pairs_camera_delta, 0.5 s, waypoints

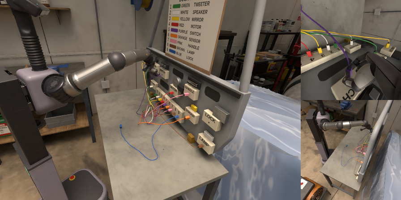R 58 -175 1115, 73 61 31, -36 -4 93, 4, tips 15 26 91, 16 48 93, 5 37 53, -8 36 46. Base. Camera 673, 3 -88 -48

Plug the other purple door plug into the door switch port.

position x=+6 y=-4 z=+3 rotation rx=-0.3 ry=-0.9 rz=+0.4 grip=-4 thumb thumb_x=+2 thumb_y=+22 thumb_z=-15 index index_x=+5 index_y=-22 index_z=-18 middle middle_x=+0 middle_y=+0 middle_z=+0 ring ring_x=+0 ring_y=+0 ring_z=+0 | base forward=+0 left=+0 turn_left=+0.0
